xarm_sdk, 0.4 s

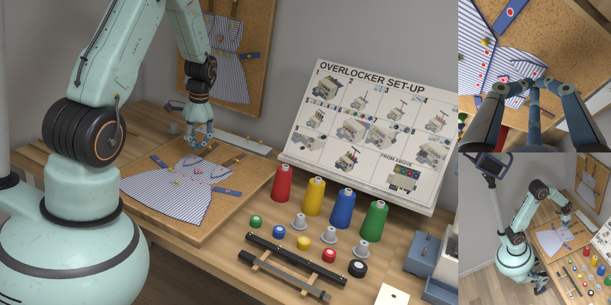R 423 32 55, -1 0 -100, 100 -3 -1, 4, tips 0 -11 146, 9 5 146, -9 5 146. Base. Camera -525 -574 668, 78 40 -49, 50 -86 9
arm.set_servo_cartesian([423.2, 31.8, 54.6, -179.3, 0.2, 88.4])
arm.set_gripper_position(27)
arm.move_thumb(0.0, -10.6, 145.9)
arm.move_index(9.0, 4.9, 146.2)
arm.move_middle(-8.5, 4.8, 146.2)
base.move(0.0, 0.0, 0.0)

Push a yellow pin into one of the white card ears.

arm.set_servo_cartesian([423.6, 32.5, 47.6, -178.6, 0.5, 88.4])
arm.set_gripper_position(0)
arm.move_thumb(0.0, -3.2, 142.4)
arm.move_index(-0.1, -0.9, 140.7)
arm.move_middle(0.0, -0.1, 141.5)
base.move(0.1, 0.0, 0.0)
